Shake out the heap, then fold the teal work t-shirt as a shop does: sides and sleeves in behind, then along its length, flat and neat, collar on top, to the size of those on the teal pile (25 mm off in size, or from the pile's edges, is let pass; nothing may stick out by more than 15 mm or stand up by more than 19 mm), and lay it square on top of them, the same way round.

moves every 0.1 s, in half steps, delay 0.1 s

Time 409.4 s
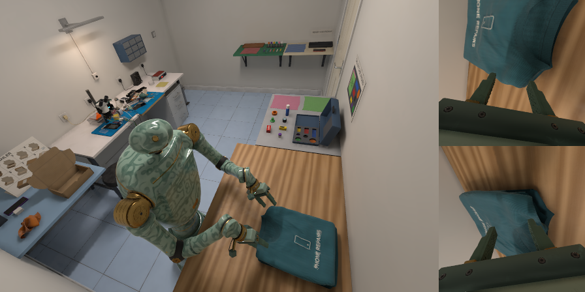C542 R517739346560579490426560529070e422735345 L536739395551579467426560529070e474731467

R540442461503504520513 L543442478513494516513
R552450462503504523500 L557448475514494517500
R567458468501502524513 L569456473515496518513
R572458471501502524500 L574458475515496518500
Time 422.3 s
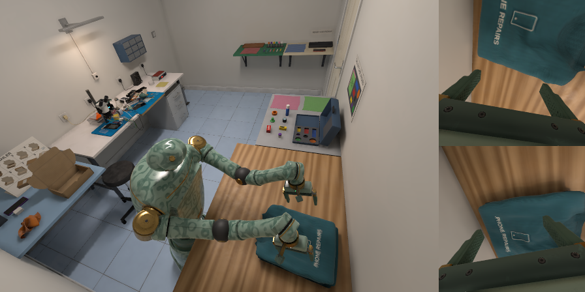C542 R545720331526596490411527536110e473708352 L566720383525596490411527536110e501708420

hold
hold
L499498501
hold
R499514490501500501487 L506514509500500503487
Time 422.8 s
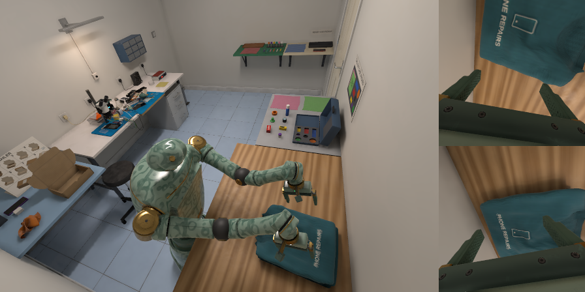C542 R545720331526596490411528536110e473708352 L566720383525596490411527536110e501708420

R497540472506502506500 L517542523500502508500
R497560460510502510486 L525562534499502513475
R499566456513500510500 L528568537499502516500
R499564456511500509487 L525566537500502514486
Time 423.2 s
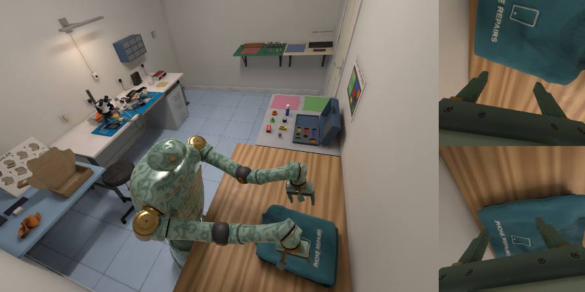C542 R545730325520598495410521538083e472710344 L571730389518598489409521536084e505710427

R497564458510502510500 L525564537499502513500
R499558467510502507493 L521560527497502511494
R501552482508500503500 L514556514497502508500
R501548493507500501493 L507550504497500506493
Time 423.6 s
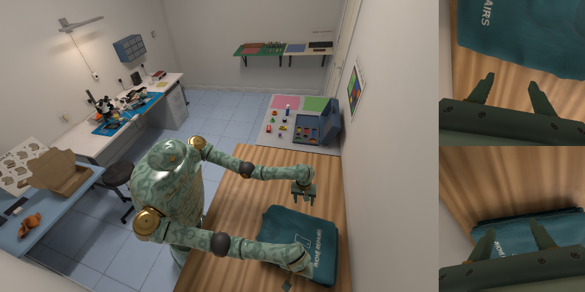C542 R545744317514599503409511540063e471710335 L576744395508599488408512538064e509709434

R501546499507500501500 L503548500496500504500
R504546499507500501494 L503550500494500506493
R504546499507500501500 L503550500496500507500
R503536500506500500500 L503536497
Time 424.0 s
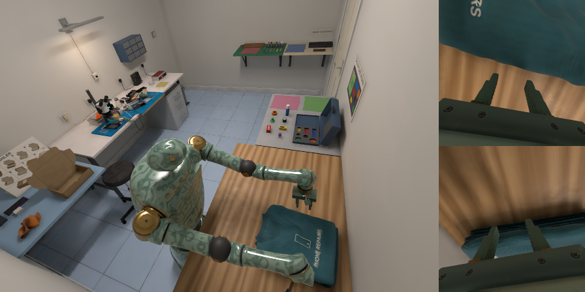C542 R546755316512599508409507540050e471708331 L577756395503599485408508538050e510707435

R503516508 L499516490
R506500514 L494502486
R506498517 L493498487
R504498516 L494498486
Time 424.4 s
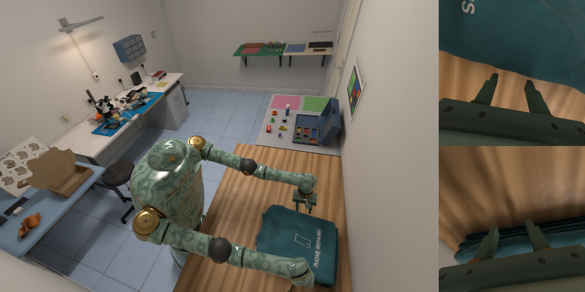C542 R547758318512599510409507540050e471706332 L576760393502599484408508538050e510706433

R504500516 L494498486
R506498514 L494498486
R504498516 L492498486
R504498516 L492498486
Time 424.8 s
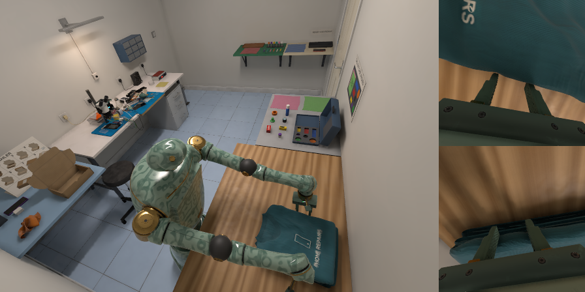C542 R549758321512599510409507540050e472705333 L575760390502599485408508538050e509704432

R506500514 L494500486
R504498510 L496500490
R500498506
L499498499
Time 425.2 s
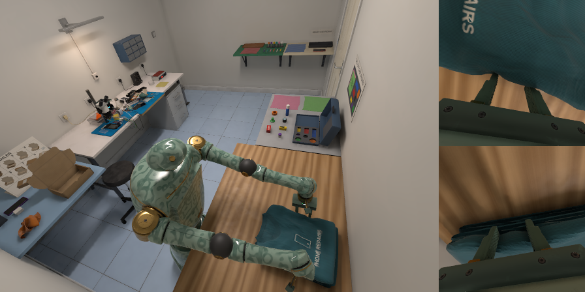C542 R550758323512599510409507540050e472704334 L574760387502599485408508538050e509703430

hold
hold
hold
hold
R496500493 L501498507499500501500
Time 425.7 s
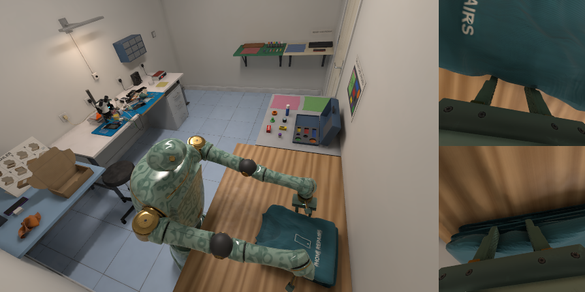C542 R550758324512599510409507540050e472704334 L574760387502599485408508538050e509702430

R493498484 L504498516
R490498482 L506496520
R490498482 L506496523
R490498482 L506496520
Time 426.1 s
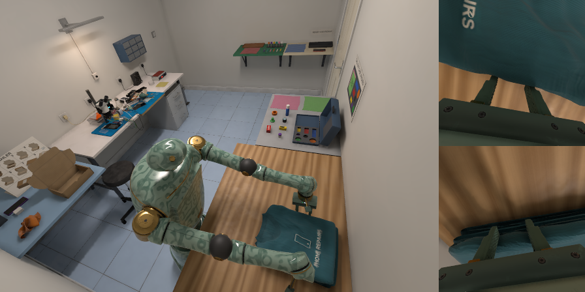C542 R548758320512599510409507540050e471707333 L575759390501599484408507538050e510704433

R490494482500498500520 L503494517500502500520
R487478487497500500500 L496476513503502497500
R483460494493502501523 L489456511506500494539
R480452497490502501500 L484448510507500496500
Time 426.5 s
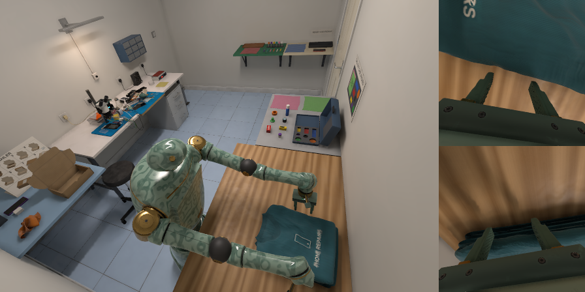C542 R546755317512599509409507540084e470711333 L576756394503599485408508539084e509710434

R482450496490500501520 L484446510509500494520
R482452496490500501500 L486448508509502494500e494510494
R482456496490502501500e501504513 L486452508507502496500e497504494
R489474500 L491468506
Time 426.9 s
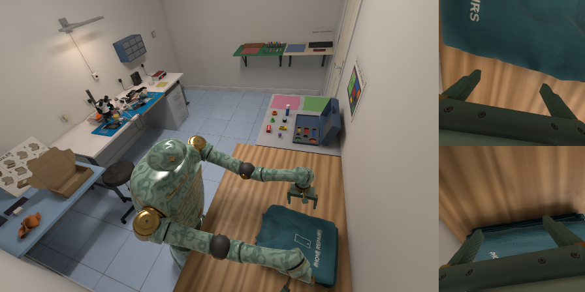C542 R542745316512599501409510540110e470713338 L573744396507599491409510540110e507712433

R494490500 L496488501501500499500
hold
hold
R506512500501500499473 L504514499497500500473
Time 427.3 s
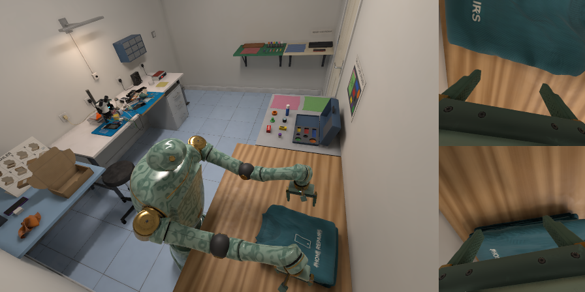C542 R541743316511599499409510540110e470713338 L572742396508599492409511540110e507712432

R511526500504500496460 L510530496494498500460
R514534500504500496460 L514538494494498500460
R516532501504498496460 L514536494493500501460
R514530500506498494468 L511534494492500500468
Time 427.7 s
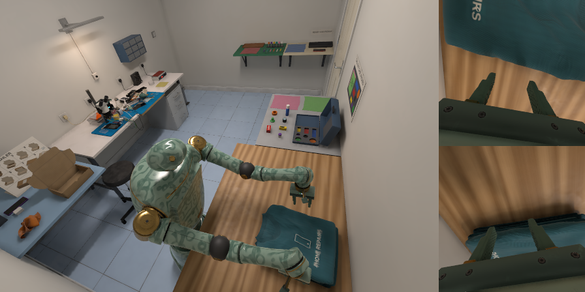C542 R544749316513599502409511540045e469714335 L575748395508599488409512539045e508712435

R514530500506500494469 L513534496493498499469
R514532500506500494500 L513536496493498499500
R514528500504500496500 L511534494493498499500
R510518507503500497500 L504522490
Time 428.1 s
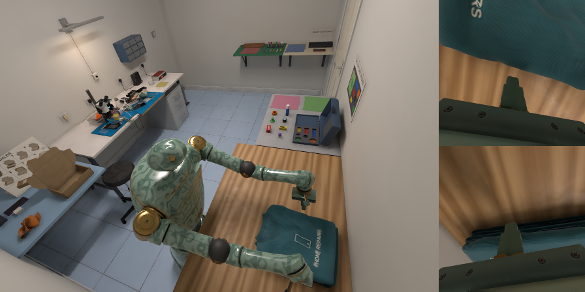C542 R547756316516598507409512540000e469713332 L577757394508598483408514537000e509712436

R507506513 L497506486
R506502514 L493500484
R504500516 L492502486
R506502517 L494502486
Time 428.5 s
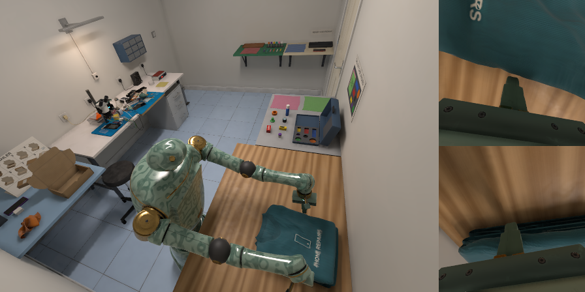C542 R549758318517598507409513540000e470712333 L577759391508598482408514536000e508712435

R504502516 L494502486
R504500516 L493500484
R504502516 L492502486
R506502514 L493502487
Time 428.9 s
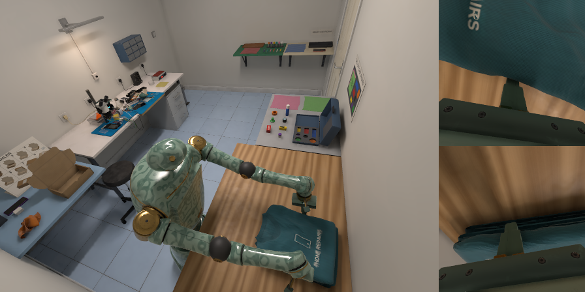C542 R550759322517598507409513540000e470711335 L576760388508598482408514537000e508711433

R504502513 L493502487
R501500510 L496500490
R500500503 L499500499
R496500493 L503498511
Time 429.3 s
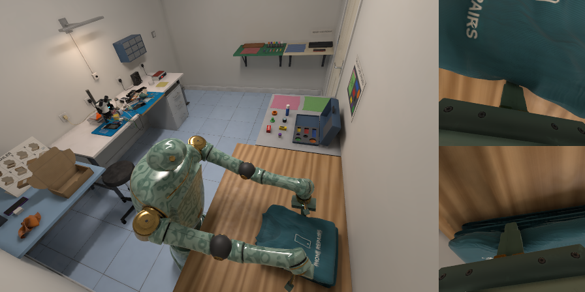C542 R551759324517598507409513540000e471710335 L575760386508598482408514537000e508711432

R492500483 L507498518
R490500479 L507500521
R490498479 L507500521
R490498479 L507498521
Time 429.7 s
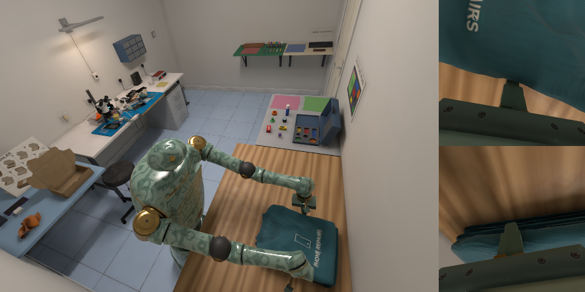C542 R550759321517598507409513540000e470712333 L576760389508598482408514537000e508712434

R493498479499500499500 L508496520
R509494480497500494500 L517496509497500494500
R523492483494502489500 L528494497494498489500
R530490482493502484500 L534492492493498484500
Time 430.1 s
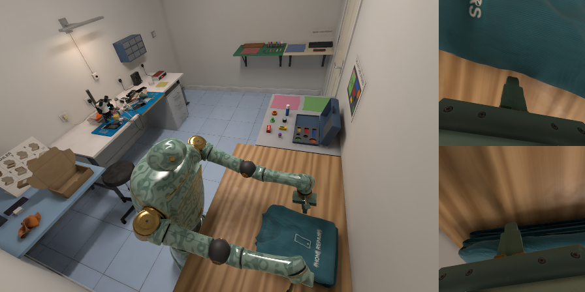C542 R551759316520598506410516540000e469711331 L580760392511597481408517536000e509711436

R530492482493502484500 L535492490494498483500
R531492483493504484500 L533492490493498484500
R528492486493502484500 L530492490493498484500
R520496497 L517496489
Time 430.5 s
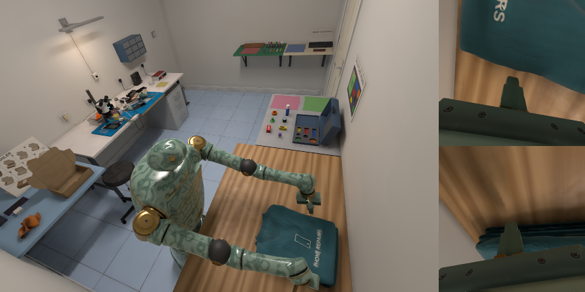C542 R558757312531595501413528541000e470709330 L587759390522594476410530533000e510708436

R510500510499500496500 L501498487
R506500514 L494500486
R504502516 L492502486
R504502516 L493502484
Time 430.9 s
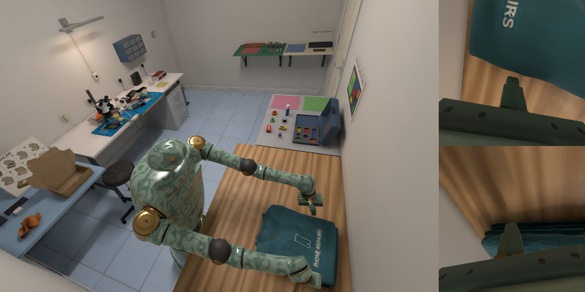C542 R560757314534594499414532541000e470708331 L588759387525594475411532533000e510707434

R504502516 L494502486
R506502514 L493500487
R504502516 L493500487
R504502516 L494502486
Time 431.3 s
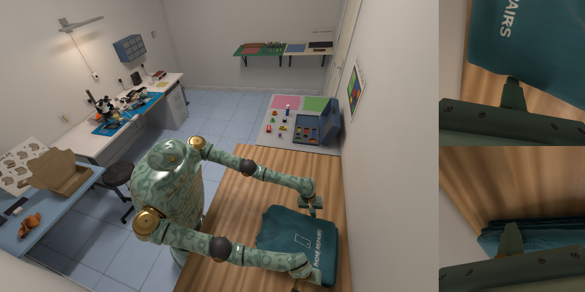C542 R561758317534594499414532541000e471707333 L587759384525594476411532533000e509705432

R503502514 L494500486
R501500510 L496500490
L497500500
R496500493 L501498510
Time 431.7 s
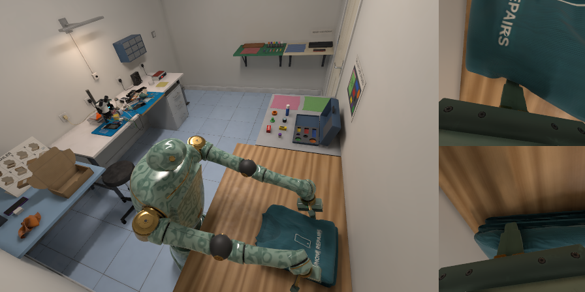C542 R562759319535594499414532541000e472706334 L586760381525594476411532533000e509704430

R493500482 L507500518
R492500477 L507500521
R490498479 L507498521
R490498479 L507498521
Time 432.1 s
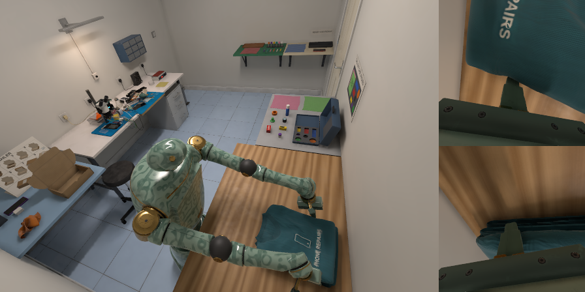C542 R561759316534594500414532541000e471708332 L587760385525594475411532533000e510706433

R489494480500502500523 L504494521500500500523
R477478491499500507500 L487476518506500503500
R465460504497500514532 L470456518511502509532
R460448508497500517500 L462446518514502509500
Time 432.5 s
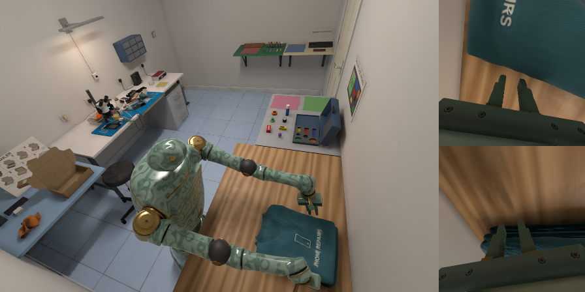C542 R557756313531595499413529541037e469712331 L586756389523595478411530534037e510710436

R458450508497500517523 L462444518514502509523
R459448510499500516500 L462444518514502511500
R462452510499500516500 L465448515513502510500
R476470504 L476466510508502506500
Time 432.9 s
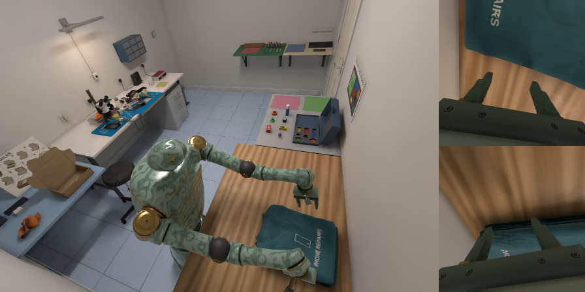C542 R548745314520598497411520540070e470712335 L579745393516598487410520538070e508711434

R492488503499500504500
R499498501
hold
R497494503500498500520 L496494499501500499520
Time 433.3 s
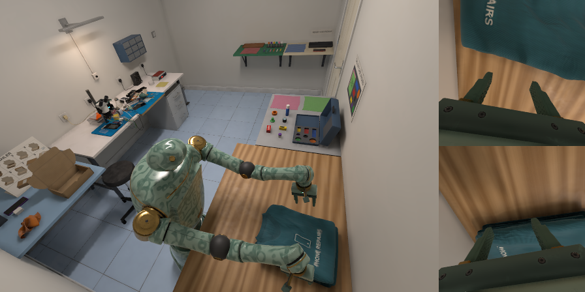C542 R546742315517598496410517540070e470712336 L577742394515598490410517539070e508711433

R491476520497498500500 L484476490
R486458537496498501529 L475458483503498497536
R483448545496498501500 L470450481504496496500
R483452542494498500500 L470454481
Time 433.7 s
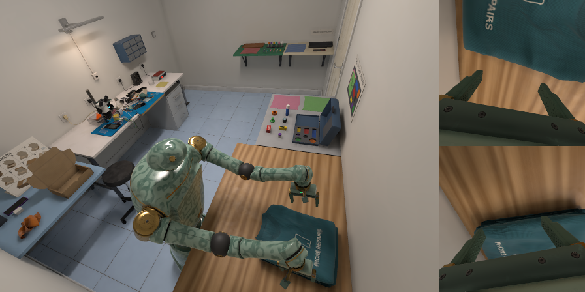C542 R544736320517598494410518539110e471712343 L573736392517598492410519538110e506711429

R489470525 L482472487501500499500
hold
L500498500
hold
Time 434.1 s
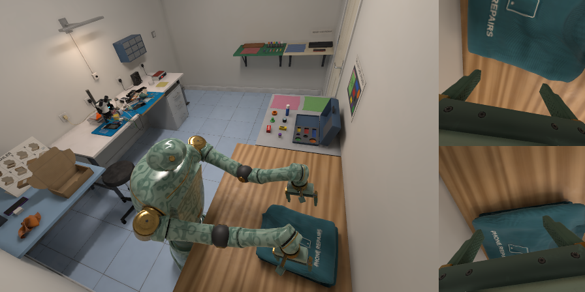C542 R542731324517598492409519538110e472712347 L570731390518598493410519538110e505710426

R499498501
hold
R503486508500500497500 L494488494500498497500
R507466521499498493500 L486468483499498493500
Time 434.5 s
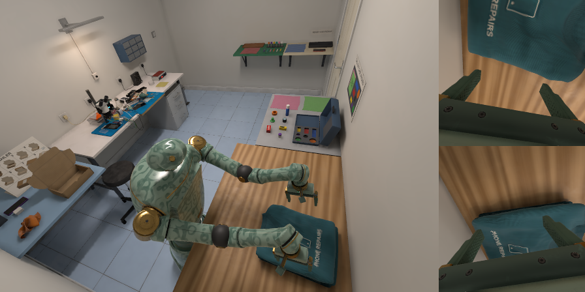C542 R543730325518598492410519538110e472712347 L570730389518598493410520538110e504710426

R510452530496498490500 L480452474496498490500
R511446534494498489500 L479446470494498489500
R510458524497498492500 L485460479496498493500
R504482513 L492482491
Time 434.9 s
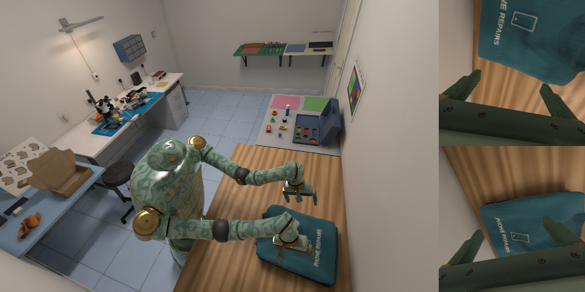C542 R545720331525596490411527536110e473708352 L566720384525596490411527536110e501709420

hold
hold
hold
L500498500e510502516
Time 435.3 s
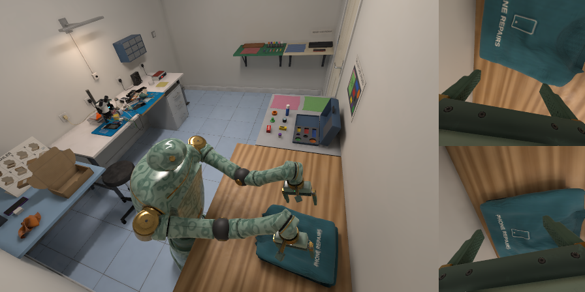C542 R545720332525596490411527536110e473708352 L566720383525596490411527536110e501708420

Le520500531
Le524500538
L497498500e525494540
L497500500500502500500e527492544
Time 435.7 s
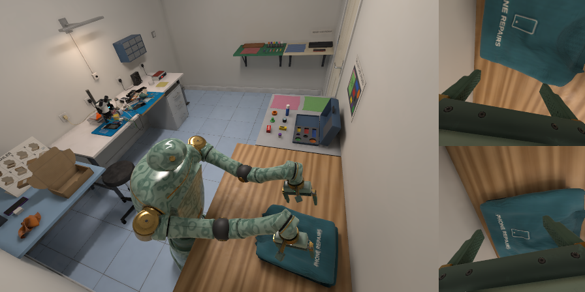C542 R545720332525596490411527536110e473708352 L566720383525596490411527535110e506708427

L497500500e527486547
Le527480547
Le525474545
Le524470544
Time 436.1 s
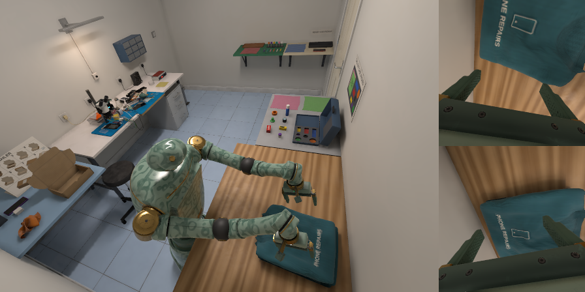C542 R545720332525596490411527536110e473708352 L566720383526596490411528536110e512703437

L499500501e521464541
Le517462537
Re499504493 Le514462531
Re499508479
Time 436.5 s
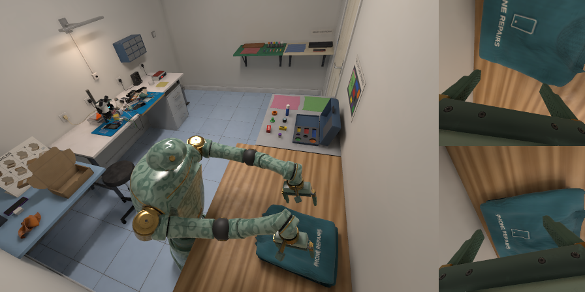C542 R545720332525596490411527536110e473708352 L566720383526596490411528536110e516695445

R500498497e497506466
Re495506460
R497496500e495504458
Re493502453
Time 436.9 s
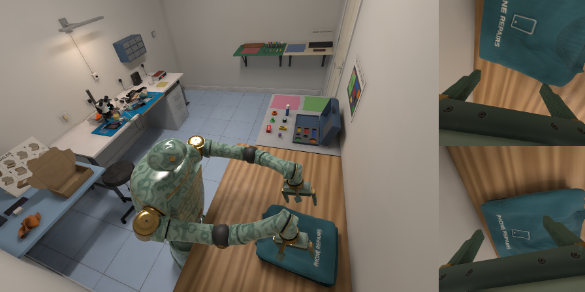C542 R545720331525596490411527536110e473709343 L566720383526596490411528536110e516695446

R499496501501500499500e493496450
Re492492446
Re490486445
R500498500e490480445
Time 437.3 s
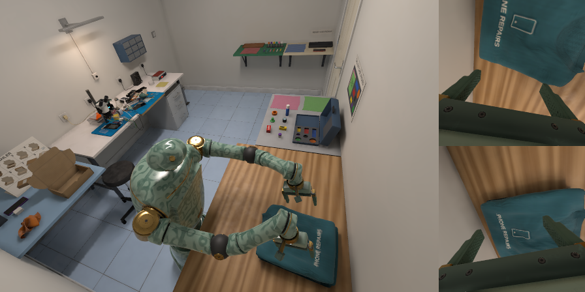C542 R545720332526596490411528536110e471708332 L566720383526596490411528536110e516695446

R500496500e490472445
R499496501e489468446
Re489462452
Re489458458
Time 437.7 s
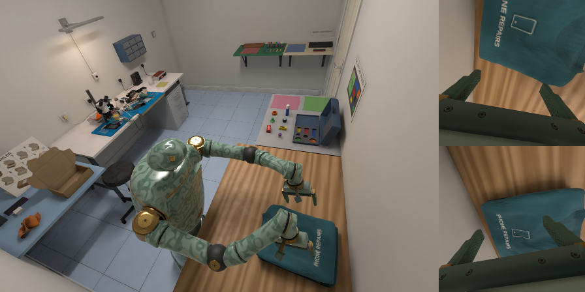C542 R545720332525596490411527536110e468701321 L566720383526596490411528536110e516695446

R500496503e489456463
R489494500501500496500e480462452 L490498510500500497500e506500523
R458490491497500489500e459488428 L470496535496500490500e511510568
R427488488493498484500e442510416 L453492558494500486500
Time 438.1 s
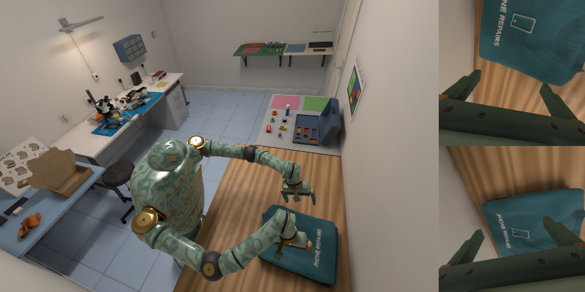C542 R542720330529595488412531536110e463694309 L564719386529595489412531535110e518696453

R415488488493498484500 L443490568493500484500
R417490487494498483500 L445492566493498484500
R419490487494498483500 L446494565494498486500
R419488487493500484500 L446492565494500486500
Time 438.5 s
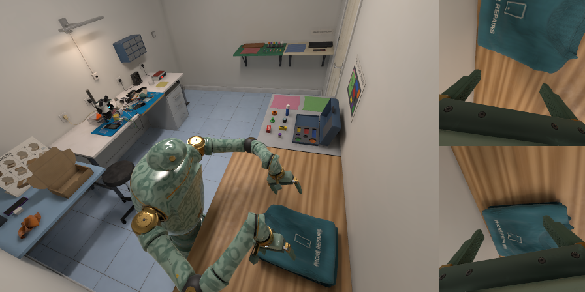C542 R523718328542590484416544532110e448697293 L552718401542590484417545532110e518699474

R419488487493500484500 L446490565494500483500
R432490488494500486500 L454492556494500486500
R463492494496500493500 L476496530
L494498508
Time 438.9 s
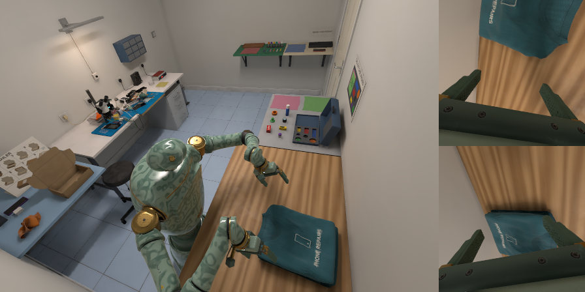C542 R510716325550585481421553531110e437697285 L543716412550584480422554531110e514700488

hold
hold
hold
hold
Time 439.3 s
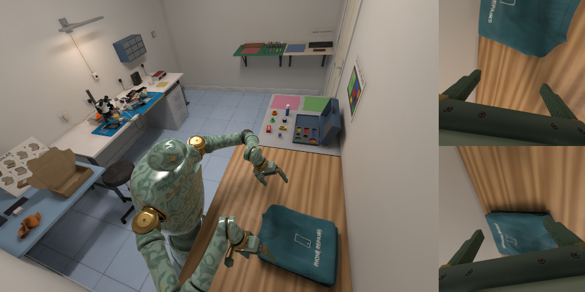C542 R510716325550585481421553530110e437697285 L543716412550585481421553531110e514699488

hold
R499498499
hold
R500498500
hold
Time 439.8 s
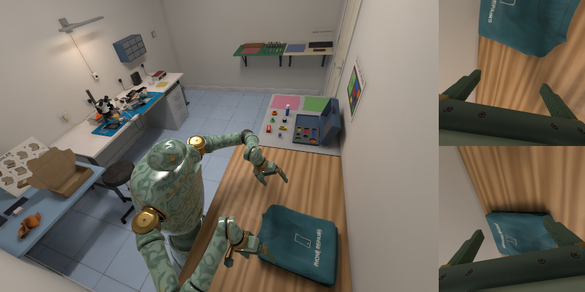C542 R510716325550585481421553530110e437697285 L543716412550585481421553531110e514699488

hold
hold
hold
hold
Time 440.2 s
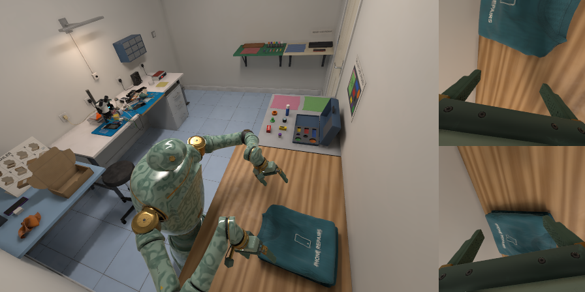C542 R510716325550585481421553530110e437697285 L543716412550585481421553531110e514699488

hold
hold
hold
hold
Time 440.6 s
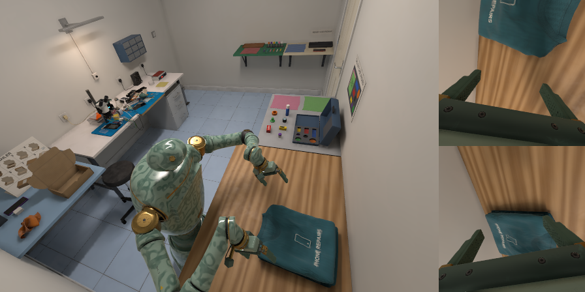C542 R510716325550585481421553530110e437697285 L543716412550585481421553531110e514699488

done
